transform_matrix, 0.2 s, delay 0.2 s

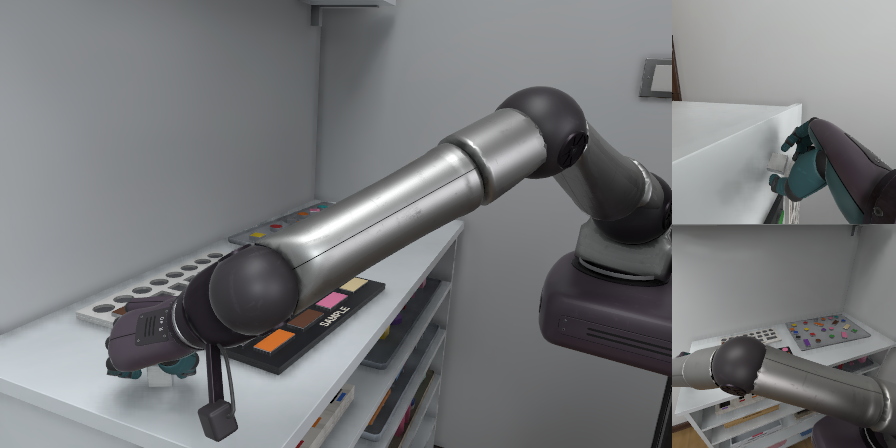R 487 565 23, 44 -55 -71, 78 62 0, 24, tips 15 20 124, 15 74 125, 6 43 74, -10 40 66, -21 40 59. Base. Camera 36 931 362, 50 -83 -27, -85 -53 5
matrix: -0.443 0.783 0.437 0.487 0.558 0.622 -0.549 0.565 -0.702 0.001 -0.713 0.023; gripper: 0.024; thumb: 0.015 0.020 0.124; index: 0.015 0.074 0.125; middle: 0.006 0.043 0.074; ring: -0.010 0.040 0.066; little: -0.021 0.040 0.059
base: 0.000 0.000 0.000

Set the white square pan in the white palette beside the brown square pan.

matrix: -0.443 0.783 0.437 0.488 0.558 0.622 -0.549 0.563 -0.702 0.001 -0.713 0.018; gripper: 0.014; thumb: 0.015 0.026 0.124; index: 0.015 0.066 0.125; middle: 0.006 0.043 0.075; ring: -0.011 0.040 0.066; little: -0.021 0.039 0.059
